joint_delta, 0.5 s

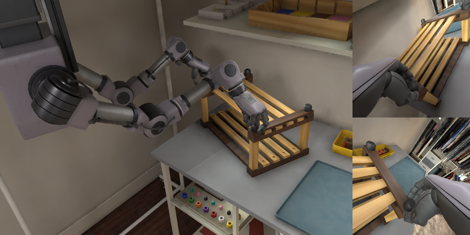R joints 45 -18 59 -48 -93 69, 651 -204 229, 0 0 -100, 42 -91 0, 36, tips 15 21 124, 23 73 125, 5 73 125, -11 40 66, -27 38 59. L joints 38 -4 83 11 -87 -22, 652 192 228, 0 0 -100, -90 44 0, 22, tips 15 -28 124, 22 -64 125, 5 -65 125, -11 -40 65, -27 -38 59. Torso joints 689. Base. Camera 48 -1013 924, 30 79 -54, 90 -41 -11

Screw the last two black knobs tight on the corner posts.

R499500502500500499500t499500500i500500500m500500501r500500500l500500500 L571558397706419232484t501477493i499512496m500511495r500500495l500500496 B500500500
